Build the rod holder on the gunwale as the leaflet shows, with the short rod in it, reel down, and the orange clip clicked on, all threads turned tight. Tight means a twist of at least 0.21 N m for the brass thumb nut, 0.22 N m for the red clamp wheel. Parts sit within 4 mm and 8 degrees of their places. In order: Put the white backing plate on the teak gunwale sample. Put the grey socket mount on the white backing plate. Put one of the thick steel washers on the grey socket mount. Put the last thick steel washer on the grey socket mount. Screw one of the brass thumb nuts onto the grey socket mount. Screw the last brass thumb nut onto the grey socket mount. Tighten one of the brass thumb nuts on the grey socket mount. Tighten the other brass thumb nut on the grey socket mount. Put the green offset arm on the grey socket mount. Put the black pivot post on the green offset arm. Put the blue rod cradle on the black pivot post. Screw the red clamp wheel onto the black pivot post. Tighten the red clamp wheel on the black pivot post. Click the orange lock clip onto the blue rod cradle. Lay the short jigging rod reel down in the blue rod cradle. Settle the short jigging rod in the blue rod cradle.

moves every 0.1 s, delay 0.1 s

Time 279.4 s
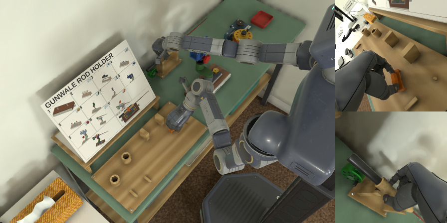C557 R494792518519596522423500564009t517530624i521564625m507543570r490540562l479539556e580732468 L508806429500600500584500555010t514471624i520435626m506456569r491460561l479460555e555767369

R499480496t499527490m500500497r500500497l500501498 L500487499500505500500t507471489m500500497l500499498
R500470498e504494509 L499485498500509500500t508471489m500500497r500499497l500500498
R504463498t506527490i503475490m500500497r500501497l500500498 L499485497501514499500
R508456495 L499483497501518499500t505470489m500499497r499499498l500499498
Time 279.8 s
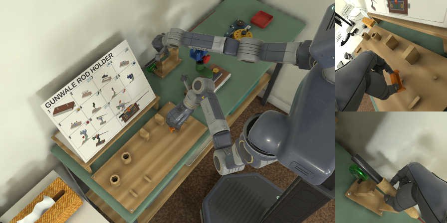C557 R494782518518596522423500564009t514530624i515563624m507543567r490540559l479540553e583731471 L508801429500600500589500545011t516472624i515435625m506456565r491459558l479460552e555768367

R514452492499501500500m500500497l500501498 L499481497500519500500
R521453489 L499482496500518501500
R527457485499501500500m500501499r499501499 L498484496500518500500t501471488r500498499
R534464481 L498484496500519500500
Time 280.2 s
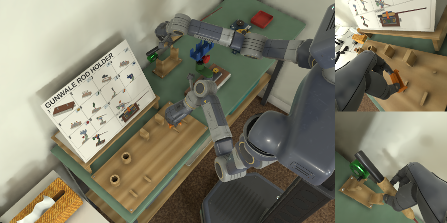C557 R501762514518596522424500565009t516530624i516564625m507543563r490541557l478541551e589733476 L507793427501600500598499518011t518472624i515435625m506455563r490459556l478458551e557769361

R538471479499502499500e520509509 L498483496500519500500
R542478477m500501499r500502499 L497482495500518500500
R544482476499501499500 L497481495501518500500
R543487476499502499500 L496480494501519500500
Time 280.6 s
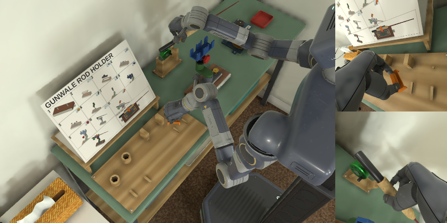C557 R516751506518596521425500566009t516530624i516564625m507545563r490542556l478541551e596737479 L506786426501600500600499493011t517471624i515435625m506455563r490457556l478458551e557770358

R539492478 L496480494500519500500
R528499484499501499500 L496481494500518500500
R517506490 L496482495500518500500
R508506495 L497484496500519500500
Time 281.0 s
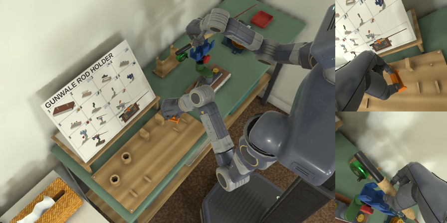C557 R533748497519596520426501568009t516530624i516564625m507545562r490543556l478541551e605745477 L504777424501600500592499462011t517471624i515435625m506455563r490457556l478458551e557770356

L497485496500519499500
L498486496500518499500
L498488496500516500500t500471489
L498488495500510500500
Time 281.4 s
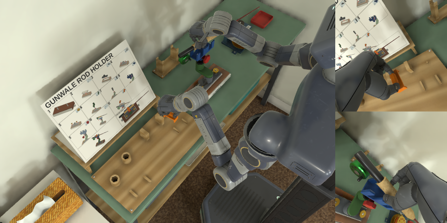C557 R534749497519596519426501568009t516530624i516564625m507545562r490543556l478541551e605745477 L503770422502600500578498437011t517471624i515435625m506455563r490457556l478458551e554770358

L498487495500504500500
L498491496
R501499499 L500497498
L501499499500500500500
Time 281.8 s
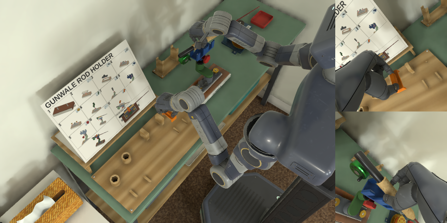C557 R534749497520596519426501568009t516530624i516564625m507545562r490543556l478541551e605745477 L502766421502600500574498432011t515471624i515435625m506455563r490457556l478458551e552769359

hold
hold
R500500499499498500500
R500500499498496499500
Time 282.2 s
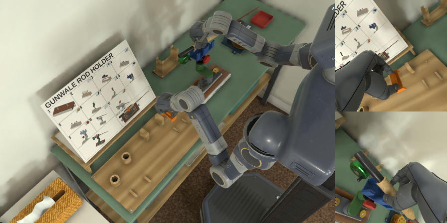C557 R534749497520596519426501568009t516530624i516564625m507545562r490543556l478541551e605745477 L502766421502600500573498432011t514471624i515435625m506455563r490457556l478458551e552769359

R500501498497494499500
R500501498497493499500
R500502498497493498500 Lt504471489
R500501499497493498500
